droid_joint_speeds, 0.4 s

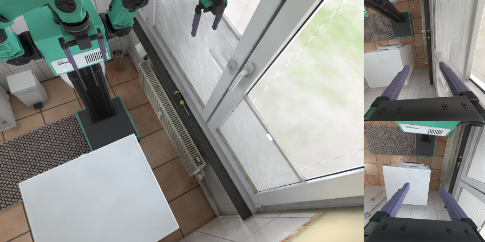R joints 153 7 -93 67 149 -115 73, 331 17 1450, 0 0 -100, 0 100 0, 80. L joints 154 0 98 58 29 115 112, 344 431 1450, 0 0 -100, 0 100 0, 80. Torso joints 892. Camera 817 -17 2043, -29 30 -91, 47 87 14

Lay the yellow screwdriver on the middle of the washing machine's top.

[0.00, -0.01, 0.00, -0.01, 0.00, -0.01, 0.00, 0.00, -0.04, -0.01, 0.01, -0.01, -0.01, -0.01, -0.03, 0.00, 0.000]
